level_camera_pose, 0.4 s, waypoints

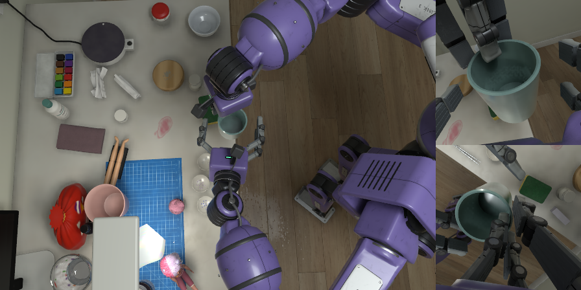R 16 868 261, 0 100 0, -42 0 91, 2. L 30 912 234, 8 40 91, 100 -1 -9, 128. Camera 1919, -1 98 19, 100 1 0
R504717315500600500458500591002 L508728308508540591600499491128

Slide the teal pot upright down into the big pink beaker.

R504717315499600500457500590000 L507728304508540591600499491128
